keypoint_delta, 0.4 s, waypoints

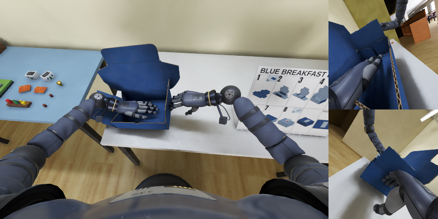R 72 550 333, -41 91 10, -90 -42 8, 69, tips 15 6 124, 21 91 125, 4 89 125, -13 88 122, -28 90 109. L -118 633 327, 44 88 -19, -90 42 -13, 29, tips 54 -104 75, 27 -143 97, 5 -153 102, -17 -145 97, -40 -123 85. Base. Head -1 58. Camera 636, 0 85 53, 100 0 0

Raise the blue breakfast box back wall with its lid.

R464516506575488494597554486t500507500i500485500m500491500r500492500l500490500 L500505500500500495507495497t502500500i500500500m500500500r500500500l500500500
